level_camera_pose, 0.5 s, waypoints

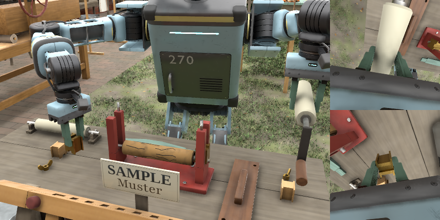R -265 448 843, 0 100 1, -60 1 -80, 33. L 332 310 742, -2 100 0, -95 -2 32, 44. Base. Camera 581, -1 39 92, 100 1 0
R434612461500600501440501420033 L583578436498600500405498532044 B500500500

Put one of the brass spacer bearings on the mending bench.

R427634458500600500468500405000 L583577436499600501406499533034
